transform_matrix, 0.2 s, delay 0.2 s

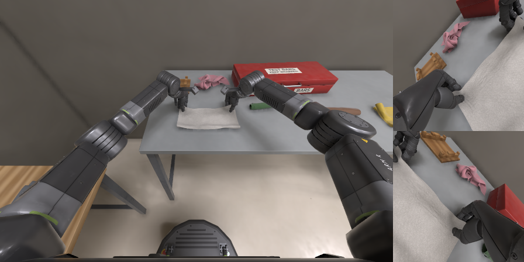R 661 -174 883, -8 -2 -100, 96 26 -9, 10, tips 15 35 124, 21 60 125, 4 60 125, -12 58 121, -28 61 109. L 665 68 881, -8 2 -100, -96 27 8, 0, tips 15 -40 125, 20 -54 126, 4 -53 126, -12 -53 122, -28 -54 109. Base. Head 0 49. Camera 86 -1 1396, 64 0 -77, 0 -100 0
right matrix: -0.256 0.963 -0.082 0.661 0.967 0.255 -0.024 -0.174 -0.003 -0.085 -0.996 0.883; gripper: 0.010; thumb: 0.015 0.035 0.124; index: 0.021 0.060 0.125; middle: 0.004 0.060 0.125; ring: -0.012 0.058 0.121; little: -0.028 0.061 0.109
left matrix: -0.267 -0.960 -0.079 0.665 -0.964 0.266 0.019 0.068 0.002 0.081 -0.997 0.881; gripper: 0.000; thumb: 0.015 -0.040 0.125; index: 0.020 -0.054 0.126; middle: 0.004 -0.053 0.126; ring: -0.012 -0.053 0.122; little: -0.028 -0.054 0.109
base: 0.000 0.000 0.000
head: 0.000 0.849

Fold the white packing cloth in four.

right matrix: -0.256 0.966 0.023 0.674 0.967 0.256 0.007 -0.169 0.001 0.024 -1.000 0.885; gripper: 0.023; thumb: 0.015 0.029 0.124; index: 0.021 0.066 0.125; middle: 0.004 0.066 0.125; ring: -0.012 0.066 0.121; little: -0.028 0.068 0.109
left matrix: -0.267 -0.963 0.024 0.678 -0.964 0.267 -0.012 0.064 0.006 -0.026 -1.000 0.883; gripper: 0.008; thumb: 0.015 -0.036 0.124; index: 0.021 -0.057 0.125; middle: 0.004 -0.058 0.125; ring: -0.012 -0.057 0.122; little: -0.028 -0.060 0.109
